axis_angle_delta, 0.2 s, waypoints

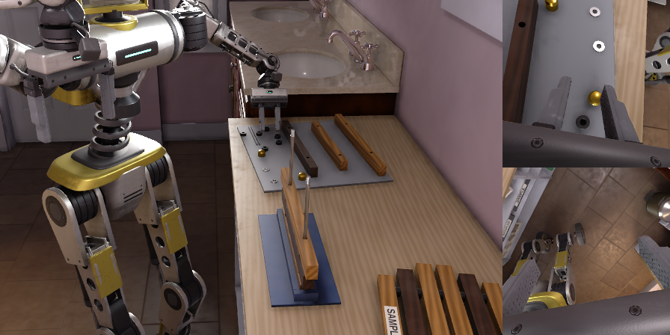R 336 -322 437, 0 0 -100, 0 -100 0, 110. L 110 495 97, 44 -51 -73, -75 -66 0, 34. Base. Camera 1054 -799 778, -55 70 -46, 78 62 1

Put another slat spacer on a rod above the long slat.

right position: 0.0 0.0 0.0
left position: -2.0 0.9 -1.2; rotation: -0.73 -0.63 -0.27 1.9
